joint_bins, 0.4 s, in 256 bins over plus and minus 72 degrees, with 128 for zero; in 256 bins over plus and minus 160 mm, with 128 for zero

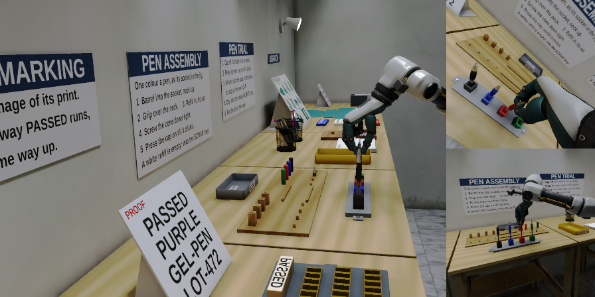R joints 5 10 104 -18 -85 49, 440 -354 130, 1 1 -100, 65 -76 0, 1, tips 14 38 124, 23 55 125, 6 53 125, -10 42 57, -21 41 52. Torso joints 457. Base. Camera 1478 355 394, -62 -76 -20, -77 64 -5

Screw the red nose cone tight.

150 118 96 103 94 191 0 128 128 128 128 128 128 128 128 128 128 128 128 127 129 127 128 128 128 128
